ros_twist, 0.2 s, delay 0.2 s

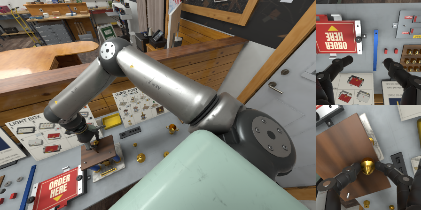R 523 75 196, -1 0 -100, 81 -58 -1, 22, tips 0 -22 145, 23 95 136, 0 18 147, -23 97 134. L 513 500 262, 0 0 -100, 33 94 0, 55, tips 0 37 144, 23 -102 129, 0 -36 147, -23 -103 129. Base. Camera 117 -46 787, 51 -42 -75, -63 -77 0

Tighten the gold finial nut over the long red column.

right_twist: {linear: {x: -0.004, y: -0.006, z: 0.000}, angular: {x: 0.00, y: 0.00, z: -2.03}}
right_gripper: {position: 0.007}
right_thumb: {thumb_x: 0.000, thumb_y: 0.006, thumb_z: -0.006}
right_index: {index_x: 0.000, index_y: -0.026, index_z: 0.017}
right_middle: {middle_x: 0.000, middle_y: -0.007, middle_z: -0.005}
right_ring: {ring_x: 0.000, ring_y: -0.017, ring_z: 0.009}
left_twist: {linear: {x: 0.000, y: 0.000, z: 0.000}, angular: {x: 0.00, y: 0.00, z: 0.00}}
left_gripper: {position: 0.056}
left_thumb: {thumb_x: 0.000, thumb_y: 0.000, thumb_z: 0.000}
left_index: {index_x: 0.000, index_y: 0.000, index_z: 0.000}
left_middle: {middle_x: 0.000, middle_y: 0.000, middle_z: 0.000}
left_ring: {ring_x: 0.000, ring_y: 0.000, ring_z: 0.000}
cmd_vel: {linear: {x: 0.000, y: 0.000}, angular: {z: 0.00}}
